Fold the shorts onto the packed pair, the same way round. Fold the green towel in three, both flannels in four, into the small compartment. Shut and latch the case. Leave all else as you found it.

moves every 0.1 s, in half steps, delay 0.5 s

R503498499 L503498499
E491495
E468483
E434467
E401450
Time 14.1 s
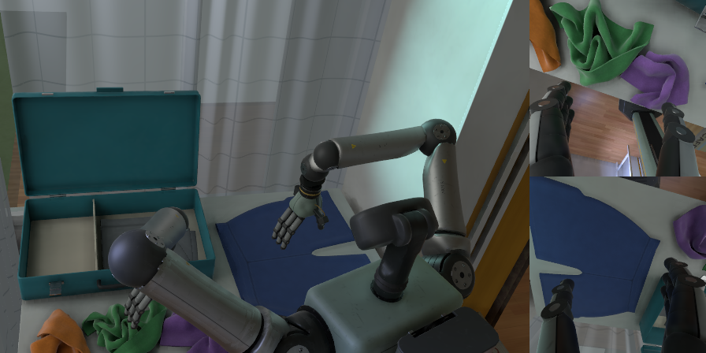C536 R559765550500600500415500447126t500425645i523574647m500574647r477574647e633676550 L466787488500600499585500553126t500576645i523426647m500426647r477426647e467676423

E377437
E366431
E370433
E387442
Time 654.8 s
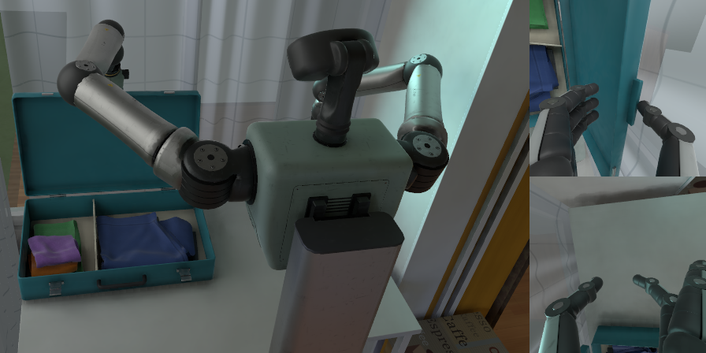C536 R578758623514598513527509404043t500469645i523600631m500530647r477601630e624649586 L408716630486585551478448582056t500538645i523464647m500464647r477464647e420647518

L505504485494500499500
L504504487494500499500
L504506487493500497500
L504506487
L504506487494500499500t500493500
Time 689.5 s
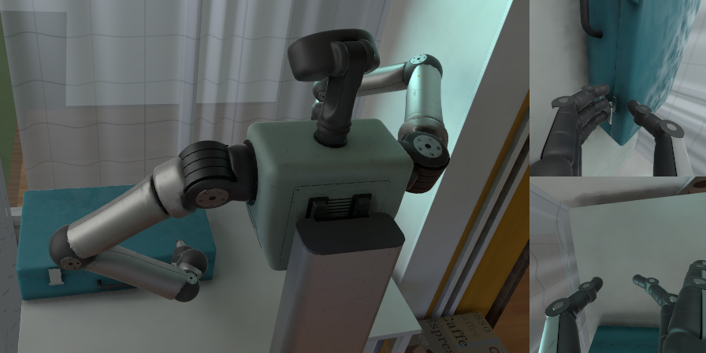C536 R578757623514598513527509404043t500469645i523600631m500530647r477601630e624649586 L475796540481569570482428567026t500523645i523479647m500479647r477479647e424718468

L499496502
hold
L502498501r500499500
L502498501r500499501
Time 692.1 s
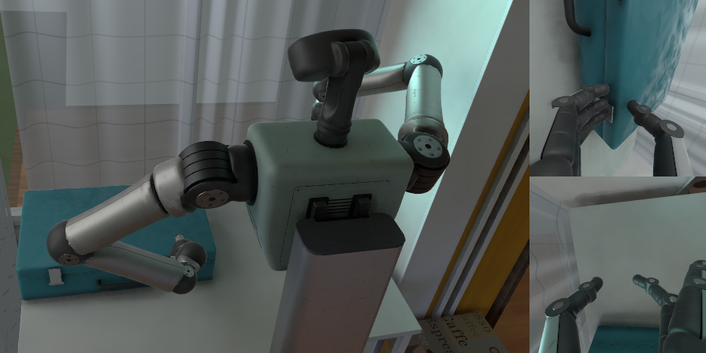C536 R578757623514598513527509404043t500469645i523600631m500530647r477601630e624649586 L474794544481570569482428567028t500523645i523479647m500478647r477477646e422717470

L502502486
L501500479m500499500r500502499
L492500474m500499500r500499500
L484500473t500501500i500499500r500497500
L472500475
L462502477
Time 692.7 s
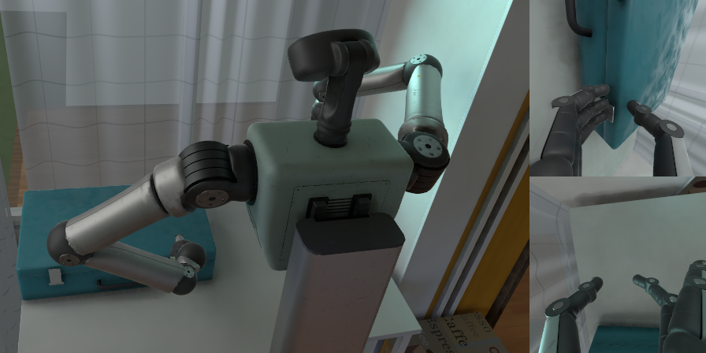C536 R578758623514598513527509404043t500469645i523600631m500530647r477601630e624649586 L474795543481569569482428567026t500523645i523479647m500479647r477480647e422717470

L454502480
L451502481t500501500m500499500
L449500482
L449500482
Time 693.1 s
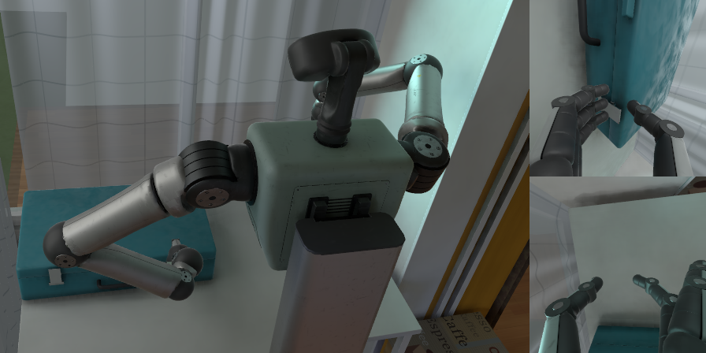C536 R578757623514598513527509404043t500469645i523600631m500530647r477601630e624649586 L472795538481569570482428567027t500523645i523478647m500478647r477479646e421715467

L450500485
L449500487i500499500r500499500
L450498489
L449498491
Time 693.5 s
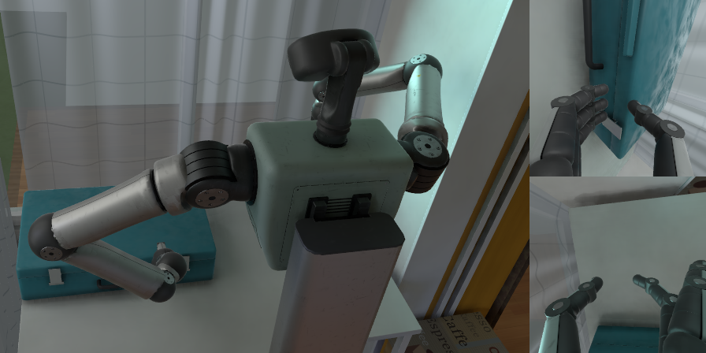C536 R578758623514598513527509404043t500469645i523600631m500530647r477601630e624649586 L461796534481569569482428567028t500524645i523478647m500478647r477478647e416707463

L452498495
L455498501t500501500i500499500m500499500
L463498507
L469498510
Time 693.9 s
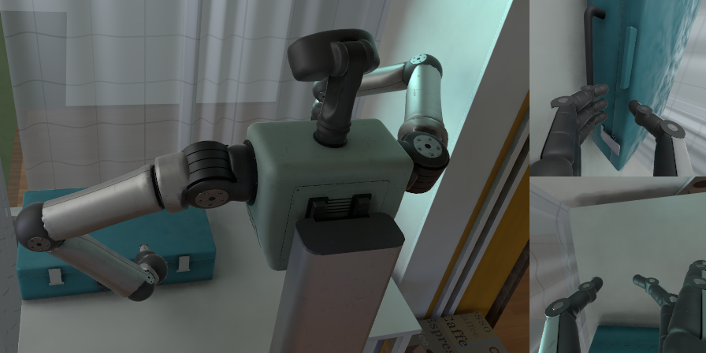C536 R578757623514598513527509404043t500469645i523600631m500530647r477601630e624649586 L450796531480569570482428567029t500524645i523478647m500477647r477477647e412697459

L477498511
L483498512r500499500
L490498511500502500500
L497498507
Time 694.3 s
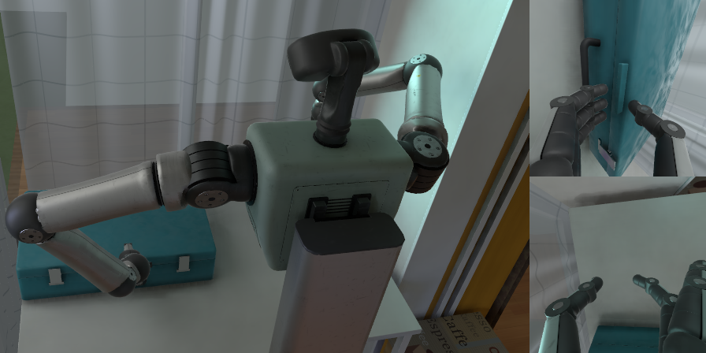C536 R578757623514598513527509404043t500469645i523600631m500530647r477601630e624649586 L439796531480569570482428567030t500525645i523477647m500477647r477477647e410690457

hold
hold
hold
hold
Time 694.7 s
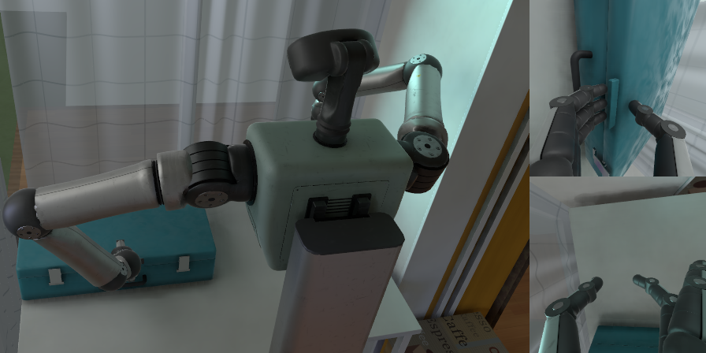C536 R578757623514598513527509404043t500469645i523600631m500530647r477601630e624649586 L434796534481569570482428567031t500525645i523476647m500476647r477477647e409687457

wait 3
L503496499
hold
L503494499
L503494499
L503494499
L503494499
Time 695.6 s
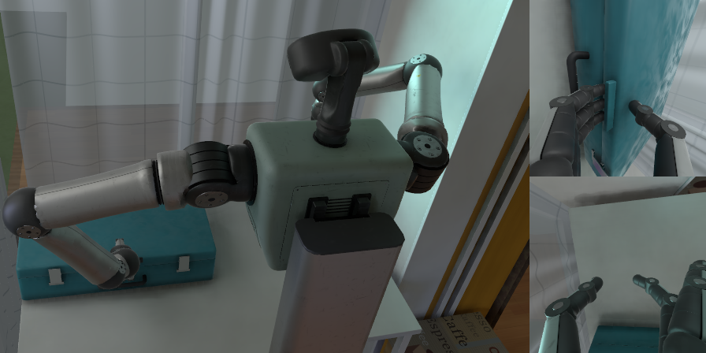C536 R578757623514598513527509404043t500469645i523600631m500530647r477601630e624649586 L434796535481569570482428567031t500525645i523476647m500476647r477476647e409686457

L503494499
L503494499
L504492497i500501499m500501499
Li500502499r500502499
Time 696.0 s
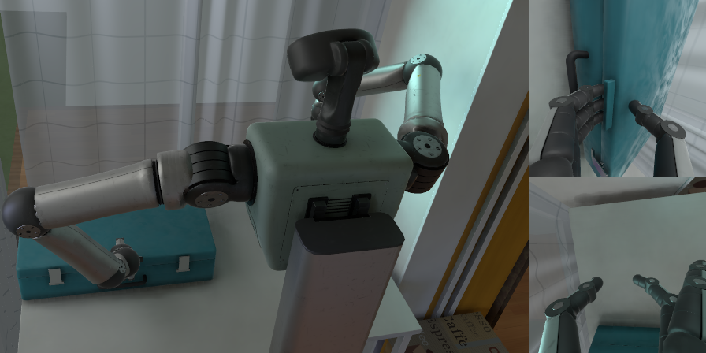C536 R578757623514598513527509404043t500469645i523600631m500530647r477601630e624649586 L434796535481569570482428567032t500525645i523476647m500476647r477475647e409686457

L504494497m500502499
Lr500503499
L504498497
hold
Li500502499m500502499
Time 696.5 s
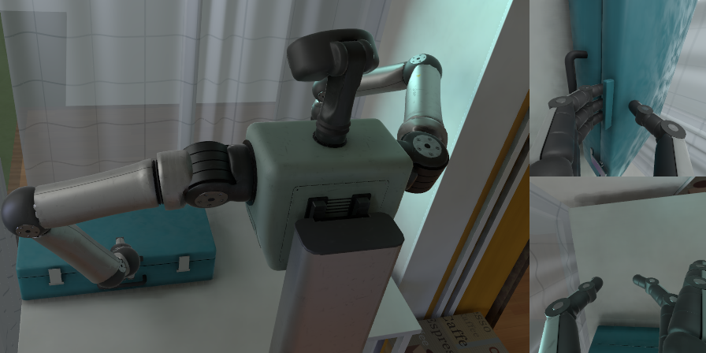C536 R578757623514598513527509404043t500469645i523600631m500530647r477601630e624649586 L434795535481569570482428567033t500525645i523475647m500475647r477475647e409686457

hold
Lm500502500
Li500502500m500502500
Rt500496500m500503500
Rt500493500m500507500 L501500498
Rt500490500m500510500 L502502496
Rt500488500m500512500 L504502497r500502500
Rt500487500m500512500 L503502495
Rt500487500m500512500 L504502491
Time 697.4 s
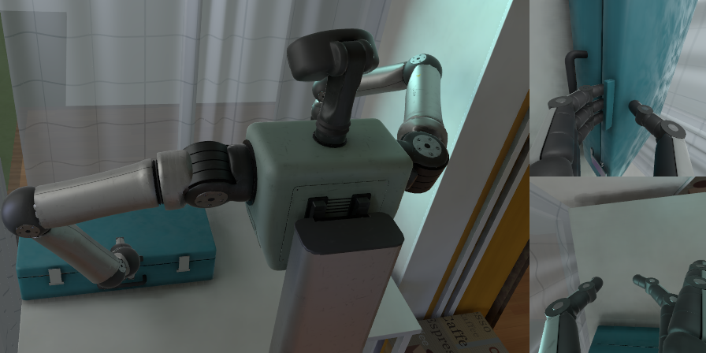C536 R578757623514598513527509404044t500469645i523600631m500530647r477601630e624649586 L434795535481569570482428567032t500525645i523476646m500476647r477476646e409686457

Rt500487500m500512500 L505500489
Rt500487500m500512500 L506500492498500499500i500499500m500499500r500500501
Rt500487500m500512500 L503500493r500499500
Rt500489500m500512500 L503498493
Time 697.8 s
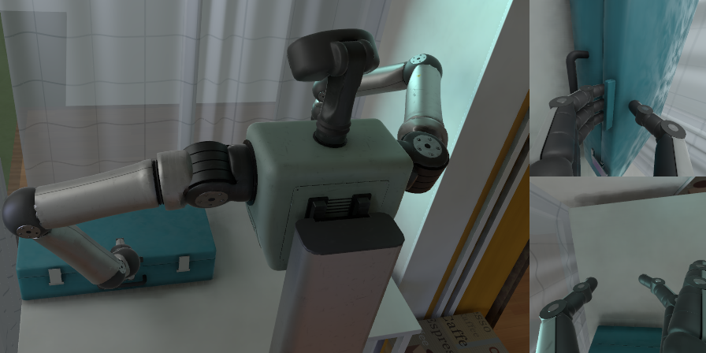C536 R578757623514598513527509404064t500459645i523600631m500540647r477601630e624649586 L434796535481569570482428567031t500525645i523477647m500476647r477477646e409686457

Rt500489500m500512499 L504498487r500499500
Rt500487500m500512500 L505498485
Rt500489500m500510499 L507498481t500504500i500496500m500497500r500496500
Rt500493500m500506500 L508496479t500505500i500495500m500495500r500495500
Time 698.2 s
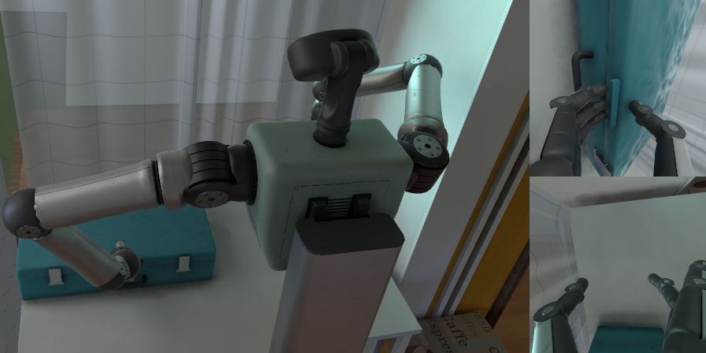C536 R578757623514598513527509404092t500445645i523600631m500555647r477601630e624649586 L435796533481570569482428567031t500525645i523477646m500477646r477477647e409686457

Rt500495500 L509494476498500499500t500503500i500497500m500497500r500497500
L509492476t500505500i500495500m500495500r500495500
L509488477496500500500t500503500i500498500m500498500r500497500
L509486476492500498500t500506500i500495500m500495500r500494500
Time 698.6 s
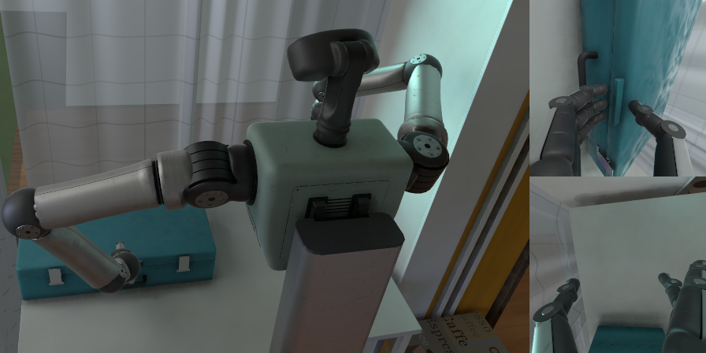C536 R578757623514598513527509404121t500431645i523600631m500570647r477601630e624649586 L435796531481570569482428567031t500525645i523476646m500476646r477476647e409686456

L508482475488500497500t500502500i500498500m500498500r500498500
L508480475487500496500t500505500i500495500m500495500r500495500
L507478477487500496500t500502500i500498500m500498500r500498500
L507478477484500497500t500506500i500495500m500495500r500495500
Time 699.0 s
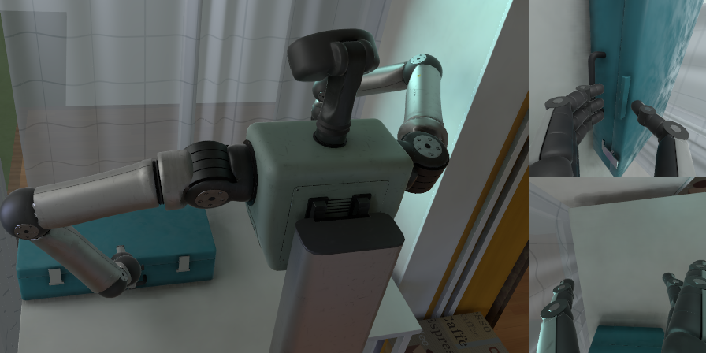C536 R578757623514598513527509404126t500424645i523600631m500574647r477601630e624649586 L436795526482571568481429568041t500530645i523471647m500471647r477472647e409685454

L508478479482500496500t500503500i500498500m500498500r500498500
L508478479481500493500t500505500i500495500m500495500r500495500
L508478479481500493500t500502500i500498500m500498500r500498500
L509482477480500495500t500505500i500495500m500495500r500495500
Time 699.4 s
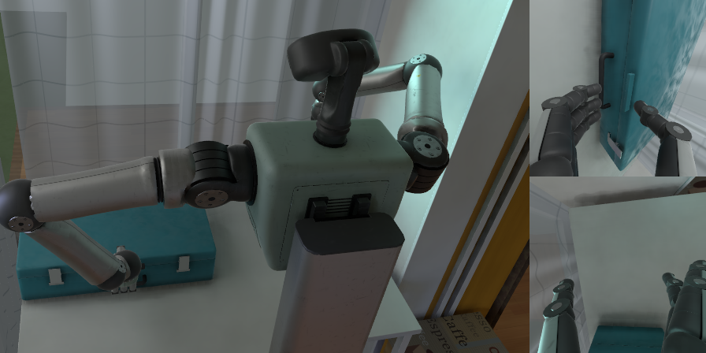C536 R578757623514598513527509404126t500424645i523600631m500574647r477601630e624649586 L438792521484577561480436574048t500534645i523467647m500468647r477467647e408678452

L508482479482500496500t500503500i500498500m500497500r500498500
L507484481483500494500t500506500i500495500m500494500r500495500
L506486483485500495500t500502500i500498500m500498500r500498500
L505488485487500496500t500505500i500495500m500495500r500495500
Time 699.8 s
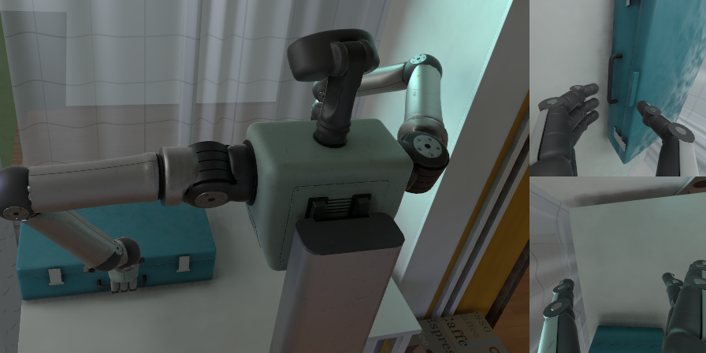C536 R578757623514598513527509404126t500424645i523600631m500574647r477601630e624649586 L439787516486585551477447582056t500538645i523464647m500464646r477464647e408668449

L502490486487500496500t500502500i500498500m500498500r500498500
L503492488488500497500t500506500i500495500m500495500r500495500
L504494491492500498500t500503500i500498500m500498500r500498500
L504494495496500500500t500505500i500495500m500495500r500495500
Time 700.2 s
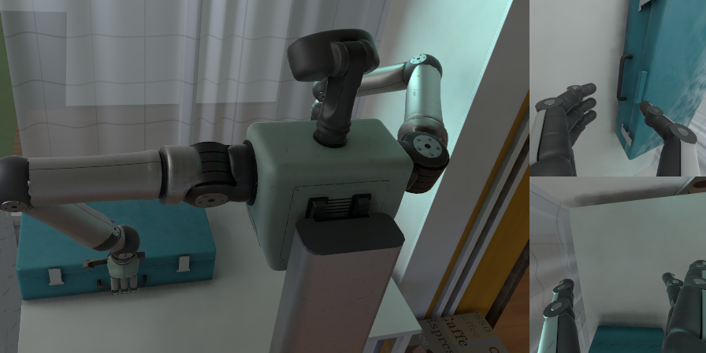C536 R578757623514598513527509404126t500424645i523600631m500574647r477601630e624649586 L440784512489591539476459588065t500542645i523460647m500459647r477460647e408661447

L502496496t500507500i500493500m500493500r500493500
L502498496498500499500t500510500i500490500m500490500r500490500
Lt500512500i500488500m500489500r500489500
L503498499t500514500i500488500m500488500r500488500
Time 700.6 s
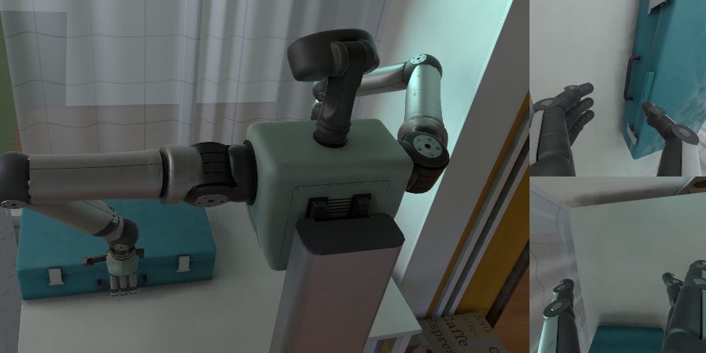C536 R578757623514598513527509404126t500424645i523600631m500574647r477601630e624649586 L440782509492595531475468591072t500545645i523456647m500456647r477456647e409658446

Lt500513500i500488500m500488500r500488500
Lt500511501i500488500m500488500r500488500
Lt500512500i500491500m500489500r500490500
R505500498 Lt500507501i500492500m500491500r500492500
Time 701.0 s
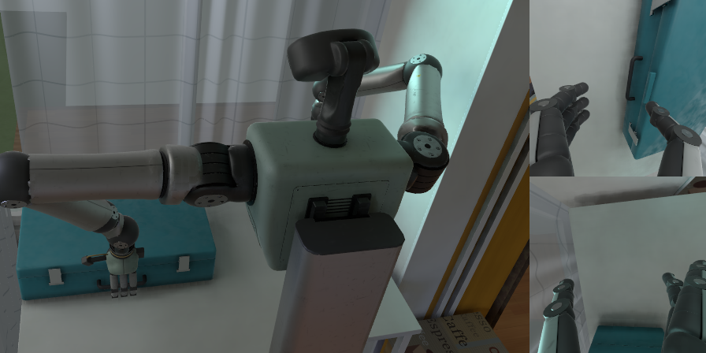C536 R578757623514598513527509404126t500424645i523600631m500574647r477601630e624649586 L440782509492595529474470592087t500553645i523448647m500448647r477448647e409658446

Lt500505500i500494500r500494500
Lt500504499
R503498499i500503497 Li500499500r500499500
hold
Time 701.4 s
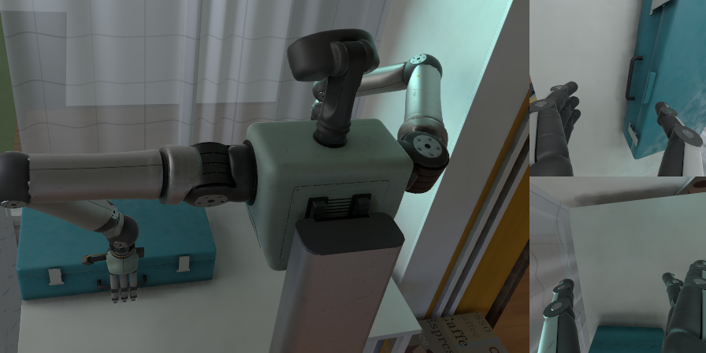C536 R578757623514598513527509404126t500424645i523601631m500574647r477601630e624649586 L440782509492595529474470592116t500567646i523433647m500433647r477433647e409658446

hold
hold
hold
hold
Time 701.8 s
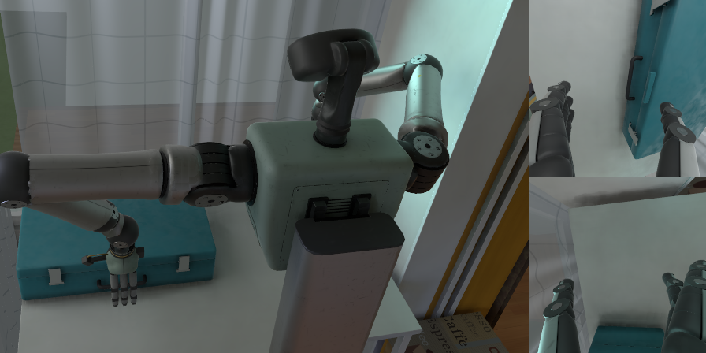C536 R578758623514598513527509404126t500424645i523601631m500574647r477601630e624649586 L440782509492595529474470592126t500574646i523426647m500426647r477425647e409658446

hold
hold
hold
hold
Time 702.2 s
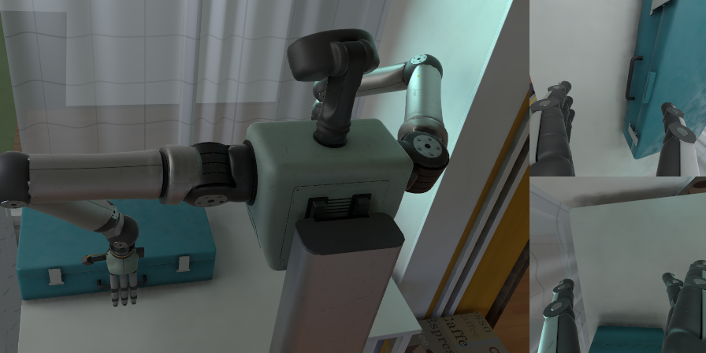C536 R578758623514598513527509404126t500424645i523601631m500574647r477601630e624649586 L440782509492595529474470592126t500575645i523426647m500426647r477426647e409658446

hold
hold
hold
hold
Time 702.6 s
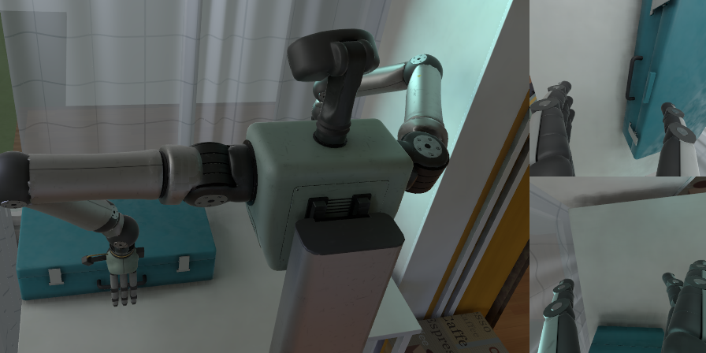C536 R578758623514598513527509404126t500424645i523601631m500574647r477601630e624649586 L440782509492595529474470592126t500575645i523426647m500426647r477426647e409658446

done
